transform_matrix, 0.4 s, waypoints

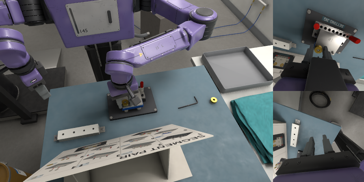R 400 -222 1043, 0 0 -100, -88 -48 0, 30. L 466 58 975, 0 0 -100, -13 99 0, 33. Base. Camera 817 40 1537, -57 10 -81, 21 98 -2
right matrix: 0.475 -0.880 -0.001 0.400 -0.880 -0.475 -0.004 -0.222 0.003 0.002 -1.000 1.043; gripper: 0.030
left matrix: -0.992 -0.129 -0.003 0.466 -0.129 0.992 0.000 0.058 0.003 0.001 -1.000 0.975; gripper: 0.033
base: 0.000 0.000 0.000

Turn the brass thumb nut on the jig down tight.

right matrix: 0.484 -0.875 -0.001 0.400 -0.875 -0.484 -0.001 -0.222 0.000 0.001 -1.000 1.042
left matrix: -0.364 -0.931 0.000 0.466 -0.931 0.364 0.000 0.058 0.000 -0.001 -1.000 0.975
